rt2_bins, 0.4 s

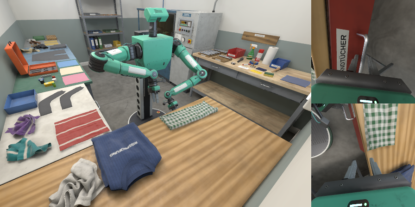R 447 -232 938, 34 -3 -94, 94 -6 34, 41. L 477 3 713, 76 0 -65, -65 0 -76, 30. Base. Camera 1184 -765 1555, -66 48 -58, 57 82 3

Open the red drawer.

0 128 128 128 128 128 128 160 128 128 129 128 128 130 255 128 128 128
